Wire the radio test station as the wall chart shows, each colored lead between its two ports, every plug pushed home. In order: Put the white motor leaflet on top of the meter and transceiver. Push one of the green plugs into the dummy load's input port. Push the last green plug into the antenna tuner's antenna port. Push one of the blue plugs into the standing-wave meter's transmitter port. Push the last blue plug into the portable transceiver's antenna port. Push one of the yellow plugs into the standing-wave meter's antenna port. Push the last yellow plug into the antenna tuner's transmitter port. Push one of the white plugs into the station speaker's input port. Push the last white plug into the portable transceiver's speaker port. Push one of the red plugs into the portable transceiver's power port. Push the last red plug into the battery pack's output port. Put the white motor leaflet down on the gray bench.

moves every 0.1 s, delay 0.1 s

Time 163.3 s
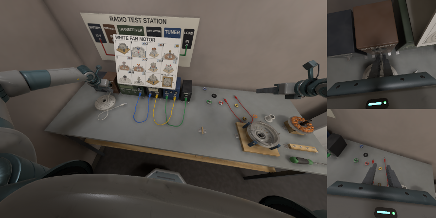C554 R637610362498575566600500502037e664545237 L394655407506591540599500485011e354559311

L502499513
hold
hold
L500499506
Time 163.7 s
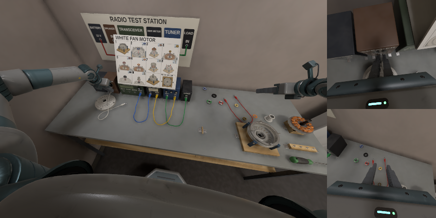C554 R637610362498575566600500502037e664545238 L394655409506592539599500485011e355560313

L500499503
L499499500
L499499498
L499499496
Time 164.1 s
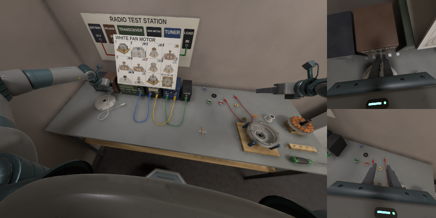C554 R637610362498575566600500502037e664545237 L394655408506592540599500485011e355560311

L500499495
hold
hold
hold
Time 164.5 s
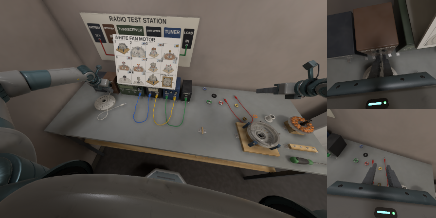C554 R637610361498575566600500502037e664545236 L394655407506591541599500485011e354559309

hold
L500498498500500500500
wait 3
L499498498500500500526
hold
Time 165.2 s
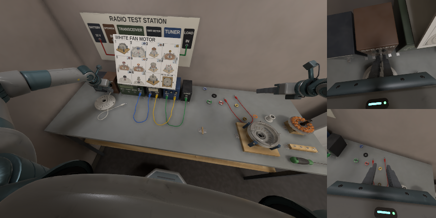C554 R637610361498575566600500502037e664545236 L394655407506591541599500485011e354560309

hold
L500499498
L499496496
L498488489499500500500
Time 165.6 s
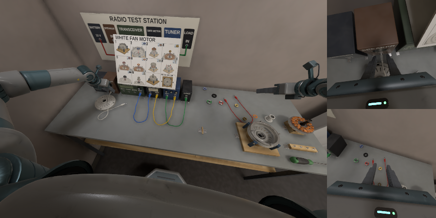C554 R637610361498575566600500502037e664545237 L394655407506591541599500485037e354560310

L498478481500501500500
L500471473500505500500
L504471468501510499500
L509480467502517499500
